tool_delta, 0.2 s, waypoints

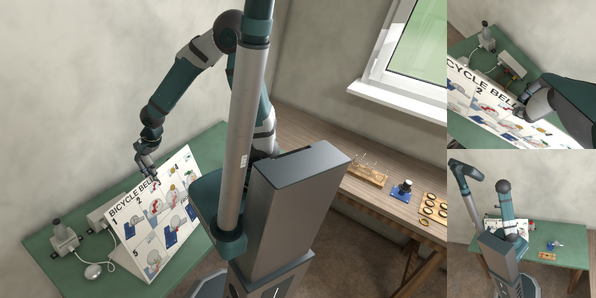R -187 701 718, 38 87 -33, -71 50 50, 1, tips 13 36 124, 20 52 125, 1 54 126. Camera 953, 5 61 79, 100 -9 0

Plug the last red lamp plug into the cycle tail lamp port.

R500500500500500500522t501483500i499519500m499516499
